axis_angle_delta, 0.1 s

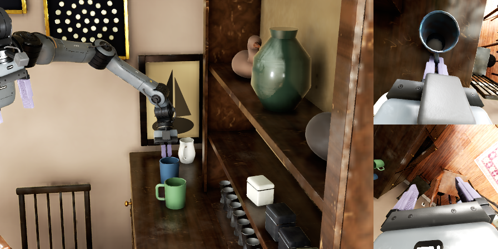R 389 -241 511, 9 7 -99, -9 -99 -8, 94. L 416 596 66, 24 -44 -87, -87 -49 0, 11. Base. Camera 1229 -1198 873, -36 88 -31, 93 37 0

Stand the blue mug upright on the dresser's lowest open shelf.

right position: 0.0 0.0 0.0
left position: 0.0 0.0 0.0; rotation: 0.59 0.79 -0.16 0.1; gripper: 0.0
base: 0.0 0.0 0.0
